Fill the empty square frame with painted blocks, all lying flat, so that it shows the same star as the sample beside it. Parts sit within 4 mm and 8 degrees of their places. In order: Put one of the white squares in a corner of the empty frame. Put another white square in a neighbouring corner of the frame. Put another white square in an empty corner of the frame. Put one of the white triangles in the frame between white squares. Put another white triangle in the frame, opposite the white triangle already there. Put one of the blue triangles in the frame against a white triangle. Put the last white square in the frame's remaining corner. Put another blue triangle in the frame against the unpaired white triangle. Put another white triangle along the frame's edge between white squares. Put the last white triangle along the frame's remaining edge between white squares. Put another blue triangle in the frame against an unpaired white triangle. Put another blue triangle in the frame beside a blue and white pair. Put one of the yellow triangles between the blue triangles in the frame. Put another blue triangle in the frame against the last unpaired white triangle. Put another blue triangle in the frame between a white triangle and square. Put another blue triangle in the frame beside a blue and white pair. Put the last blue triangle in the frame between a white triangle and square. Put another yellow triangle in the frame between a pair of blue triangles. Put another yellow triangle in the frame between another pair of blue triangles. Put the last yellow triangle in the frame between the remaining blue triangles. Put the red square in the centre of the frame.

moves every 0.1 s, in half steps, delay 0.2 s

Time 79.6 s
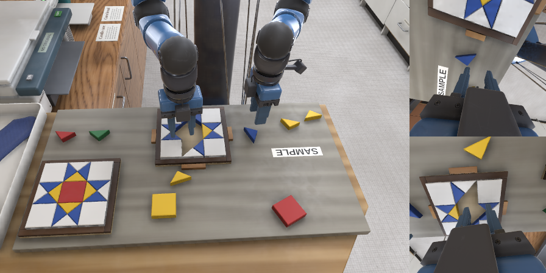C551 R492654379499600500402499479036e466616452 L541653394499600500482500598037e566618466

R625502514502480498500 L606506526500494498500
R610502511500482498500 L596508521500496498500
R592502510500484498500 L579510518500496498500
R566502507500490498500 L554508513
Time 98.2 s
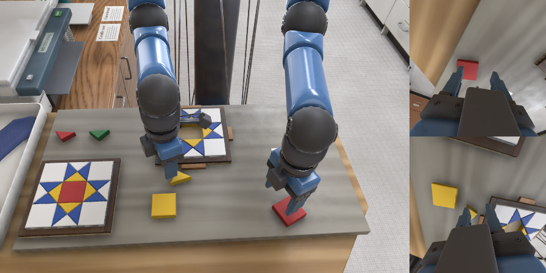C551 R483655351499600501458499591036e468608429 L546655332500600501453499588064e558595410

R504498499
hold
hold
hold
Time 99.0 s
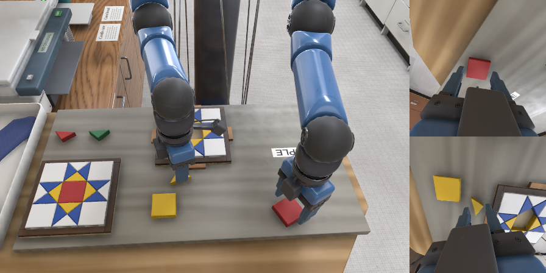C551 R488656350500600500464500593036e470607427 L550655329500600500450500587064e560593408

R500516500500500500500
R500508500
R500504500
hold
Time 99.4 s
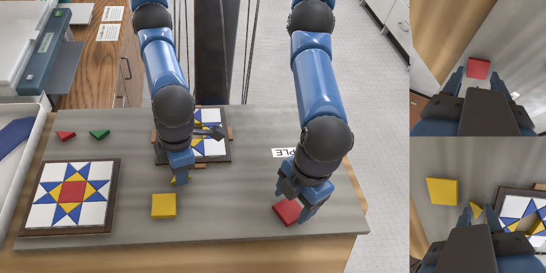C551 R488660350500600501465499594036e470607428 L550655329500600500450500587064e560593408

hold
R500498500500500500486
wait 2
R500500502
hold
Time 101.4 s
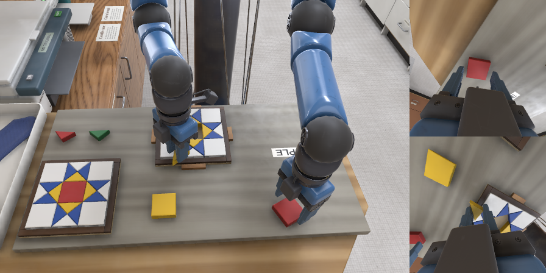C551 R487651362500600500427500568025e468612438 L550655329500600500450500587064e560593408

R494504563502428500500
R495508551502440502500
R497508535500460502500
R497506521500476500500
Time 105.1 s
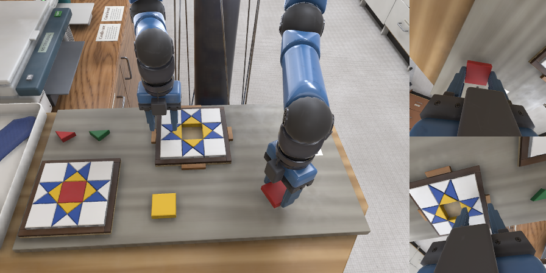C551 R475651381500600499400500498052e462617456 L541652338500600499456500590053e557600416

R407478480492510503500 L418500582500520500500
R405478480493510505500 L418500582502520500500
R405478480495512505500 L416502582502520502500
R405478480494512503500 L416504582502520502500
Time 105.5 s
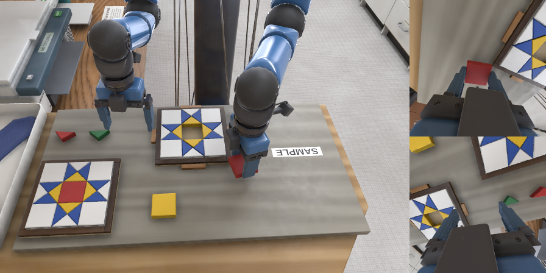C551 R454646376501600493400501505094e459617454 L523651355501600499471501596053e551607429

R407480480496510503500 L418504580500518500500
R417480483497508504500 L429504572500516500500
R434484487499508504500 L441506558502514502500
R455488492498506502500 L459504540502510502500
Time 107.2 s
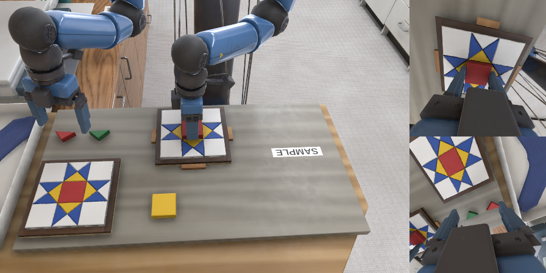C551 R422638370496599488402498518094e450614444 L495656383500600500493500600053e545611443

L500504500500500500505
hold
hold
hold
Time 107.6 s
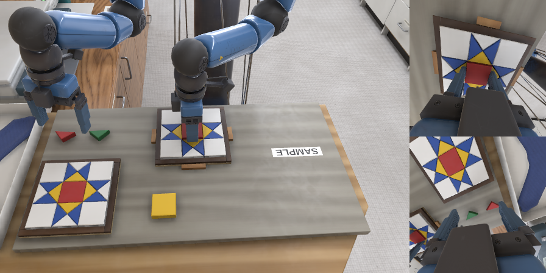C551 R422638370496599488402498518094e450614444 L495657383500600500493500600053e545611443

hold
hold
hold
L500492502
L503480504
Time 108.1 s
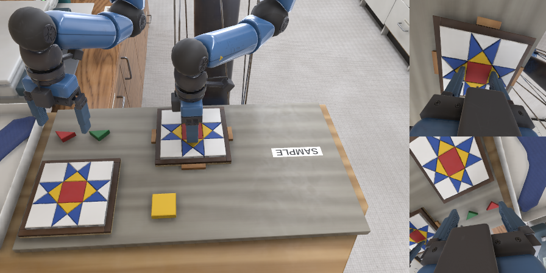C551 R422639370496599488402498518094e450614444 L495657383500600500493500600058e545611443

L512468513
L524456527498500502536
L538442545491500509500
L550430560482500515500
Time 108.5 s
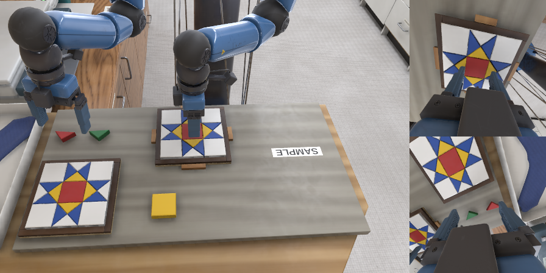C551 R422639370496599489402498518094e450614444 L496652385500600500493500600058e546612444

L558426569478500519500
L560424571476502519500
L550436560480502515500
L532458540487500510500
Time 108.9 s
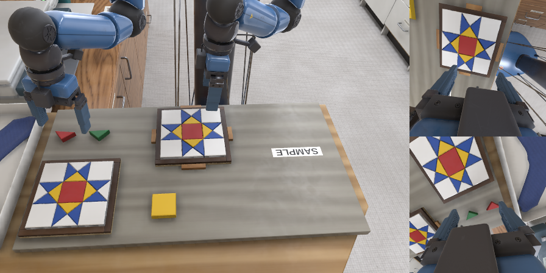C551 R422639370496599488402498518094e450614444 L508637398488598486493513599094e558617458

L517478520495500505500
hold
hold
L500500500
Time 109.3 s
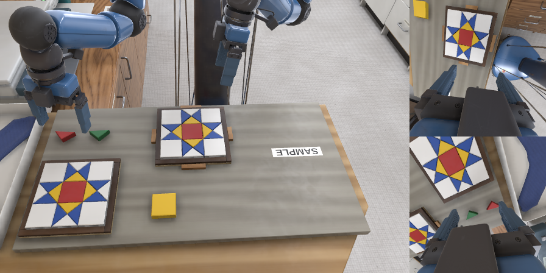C551 R422638370496599488402498518094e450614444 L514628406481596477492522597094e567618469

hold
hold
hold
hold
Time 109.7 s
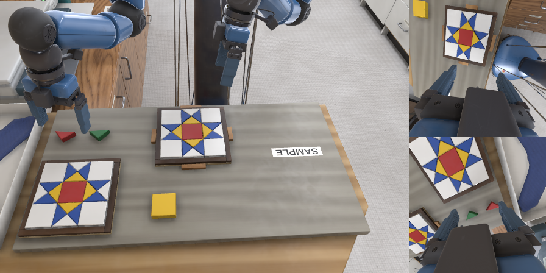C551 R422638370496599488402498518094e450614444 L514629406481596478492521597094e567618469

hold
hold
hold
hold
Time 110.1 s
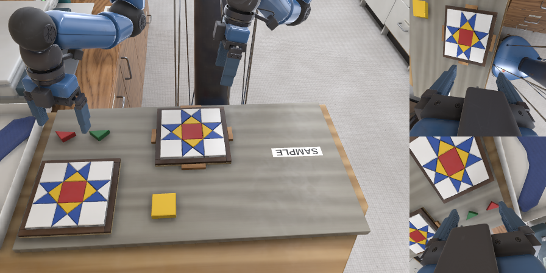C551 R422639370496599488402498518094e450614444 L514629406481596478492521597094e567618469

hold
hold
hold
hold
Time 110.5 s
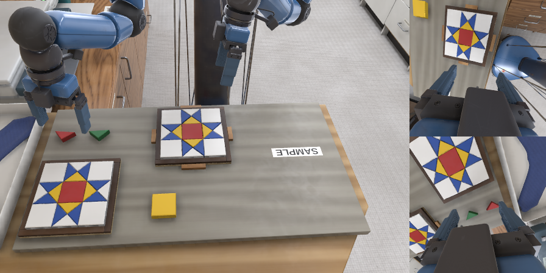C551 R422638370496599488402498518094e450614444 L514629406481596478492521597094e567618469

done
